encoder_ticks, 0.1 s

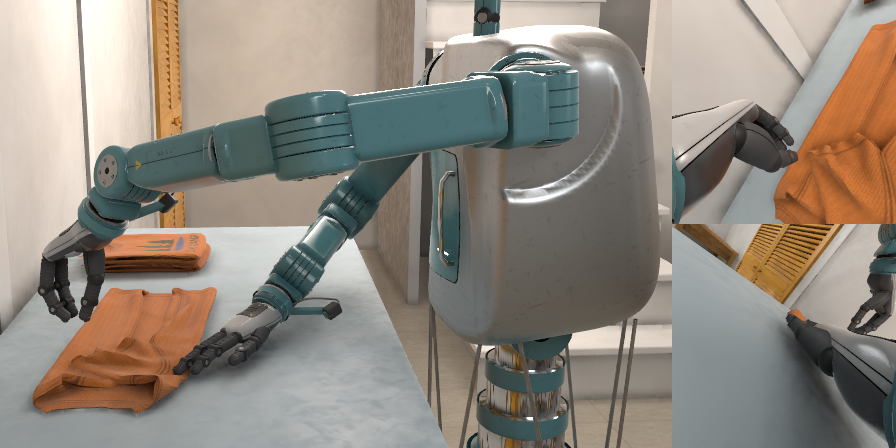R joints 45 17 -79 90 1 -30 50, 460 100 734, 21 35 -91, 65 65 40, 30, tips 55 104 74, 27 144 96, 4 153 102. L joints 95 26 -102 68 76 -42 25, 669 131 872, 0 1 -100, -91 42 1, 8, tips 15 -35 124, 21 -59 125, 4 -58 125. Torso joints 262. Base. Camera 411 1287 1247, -8 -97 -22, -100 8 1
2563,2238,1153,3072,2058,1707,2620,30,55,104,74,27,144,96,4,153,102,3133,2343,889,2818,2917,1575,2333,8,15,-35,124,21,-59,125,4,-58,125,262,0,0,2048

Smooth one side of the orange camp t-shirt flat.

2581,2239,1150,3101,2091,1652,2618,25,55,104,74,27,144,96,3,144,111,3125,2356,907,2811,2978,1573,2208,8,15,-36,124,21,-59,125,4,-58,125,262,0,0,2048
